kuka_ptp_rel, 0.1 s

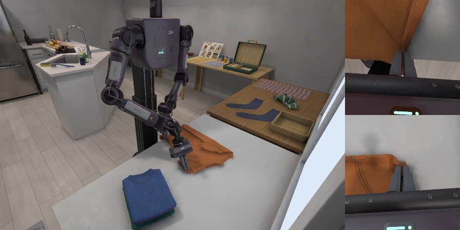R joints 10 31 -44 82 4 -49 61, 534 -229 17, 56 -14 -81, -26 -97 -1, 3. L joints 5 -6 -60 75 -10 -82 71, 271 -134 14, 0 0 -100, 1 -100 0, 4. Torso joints 865. Base. Camera 902 -715 691, -60 61 -51, 70 71 2

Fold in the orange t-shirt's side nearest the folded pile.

R: PTP_REL {A1 0.90, A2 1.06, A3 -1.57, A4 1.20, A5 -0.38, A6 -1.21, A7 1.07}
R: GRIP(4.1)
L: PTP_REL {A1 -0.51, A2 0.51, A3 0.41, A4 1.05, A5 -0.37, A6 0.37, A7 -0.29}
L: GRIP(5.3)
